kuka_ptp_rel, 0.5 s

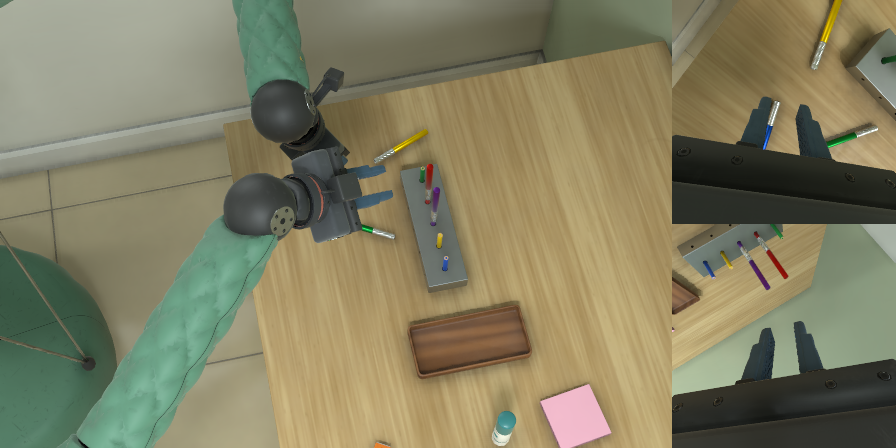R joints 81 5 -75 95 -123 54 -124, 750 383 249, 36 73 -57, -68 63 37, 24. L joints 78 78 -86 127 65 -94 -60, 611 480 58, 14 31 -94, 94 -34 3, 30. Torso joints 565. Camera 1092 -206 1576, -25 35 -90, 86 51 -4

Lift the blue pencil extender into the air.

L: PTP_REL {A1 -0.72, A2 0.19, A3 -0.82, A4 1.27, A5 -2.53, A6 0.05, A7 -2.23}
